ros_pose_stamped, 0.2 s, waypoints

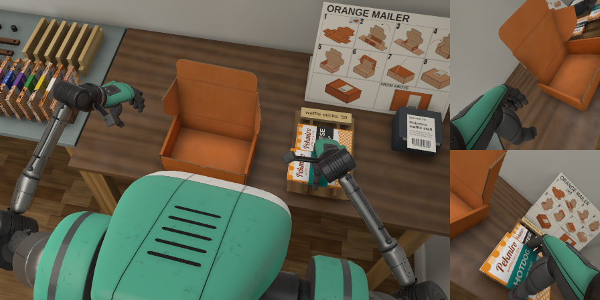R 492 -192 859, 0 0 -100, 100 2 0, 93, tips 16 -7 124, 21 102 125, 4 101 125, -13 100 121, -28 98 105. L 528 321 907, 6 -2 -100, -87 49 -6, 49, tips 15 -15 125, 21 -79 125, 4 -79 125, -13 -79 122, -27 -81 109. Base. Camera -117 -74 1890, 51 11 -85, 20 -98 -1
right_pose: {position: {x: 0.4925, y: -0.1925, z: 0.8594}, orientation: {x: -0.698, y: -0.716, z: 0.000, w: 0.003}}
right_gripper: {position: 0.0934}
right_thumb: {thumb_x: 0.0156, thumb_y: -0.0070, thumb_z: 0.1244}
right_index: {index_x: 0.0211, index_y: 0.1016, index_z: 0.1255}
right_middle: {middle_x: 0.0041, middle_y: 0.1012, middle_z: 0.1253}
right_ring: {ring_x: -0.0130, ring_y: 0.1001, ring_z: 0.1211}
right_little: {little_x: -0.0280, little_y: 0.0984, little_z: 0.1054}
left_pose: {position: {x: 0.5280, y: 0.3208, z: 0.9067}, orientation: {x: -0.504, y: 0.863, z: -0.025, w: 0.019}}
left_gripper: {position: 0.0491}
left_thumb: {thumb_x: 0.0152, thumb_y: -0.0148, thumb_z: 0.1248}
left_index: {index_x: 0.0213, index_y: -0.0788, index_z: 0.1255}
left_middle: {middle_x: 0.0035, middle_y: -0.0791, middle_z: 0.1252}
left_ring: {ring_x: -0.0126, ring_y: -0.0789, ring_z: 0.1219}
left_little: {little_x: -0.0275, little_y: -0.0811, little_z: 0.1093}
base: {forward: 0.0000, left: 0.0000, turn_left: 0.000}

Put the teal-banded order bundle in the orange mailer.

right_pose: {position: {x: 0.4734, y: -0.1606, z: 0.8711}, orientation: {x: -0.703, y: -0.711, z: 0.001, w: 0.004}}
right_gripper: {position: 0.0785}
right_thumb: {thumb_x: 0.0153, thumb_y: 0.0087, thumb_z: 0.1269}
right_index: {index_x: 0.0212, index_y: 0.0940, index_z: 0.1274}
right_middle: {middle_x: 0.0041, middle_y: 0.0987, middle_z: 0.1255}
right_ring: {ring_x: -0.0127, ring_y: 0.0944, ring_z: 0.1217}
right_little: {little_x: -0.0279, little_y: 0.0984, little_z: 0.1054}
left_pose: {position: {x: 0.5278, y: 0.3213, z: 0.9068}, orientation: {x: -0.504, y: 0.863, z: -0.026, w: 0.019}}
left_gripper: {position: 0.0493}
left_thumb: {thumb_x: 0.0154, thumb_y: -0.0146, thumb_z: 0.1248}
left_index: {index_x: 0.0213, index_y: -0.0789, index_z: 0.1255}
left_middle: {middle_x: 0.0036, middle_y: -0.0792, middle_z: 0.1252}
left_ring: {ring_x: -0.0126, ring_y: -0.0791, ring_z: 0.1219}
left_little: {little_x: -0.0275, little_y: -0.0813, little_z: 0.1093}
base: {forward: 0.0000, left: -0.0002, turn_left: 0.000}
